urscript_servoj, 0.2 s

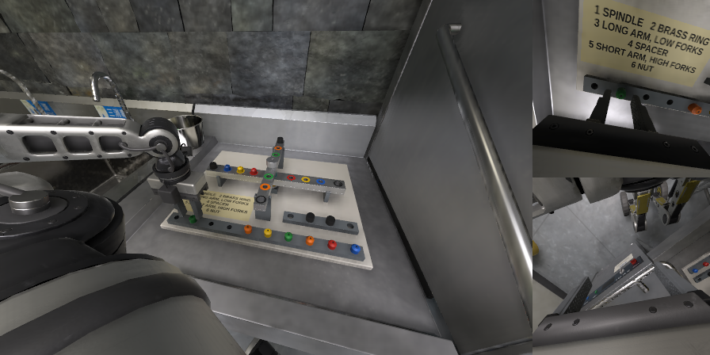R joints 154 75 -101 131 -41 116 -114, 210 -280 297, 0 0 -100, 0 100 0, 110. L joints 68 116 -77 139 -89 78 52, 213 401 61, 0 0 -100, 47 -88 0, 35. Torso joints 300. Base. Head 40 38. Camera 106 56 415, 60 51 -62, 64 -77 0
servoj([2.6874, 1.3135, -1.7560, 2.2820, -0.7181, 2.0226, -1.9956]) # right
rq_move(0) # right
servoj([1.1919, 2.0211, -1.3511, 2.4265, -1.5552, 1.3656, 0.9127]) # left
rq_move(173) # left
set_torso([0.300])
set_base([0.000, 0.000, 0.0000])
set_head([0.6995, 0.6645])

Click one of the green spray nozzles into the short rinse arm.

servoj([2.6889, 1.3106, -1.7548, 2.2776, -0.7154, 2.0248, -1.9955]) # right
servoj([1.1939, 2.0102, -1.4019, 2.4241, -1.5968, 1.3350, 0.9211]) # left
set_torso([0.298])
set_base([0.000, 0.000, 0.0005])
set_head([0.6972, 0.6636])
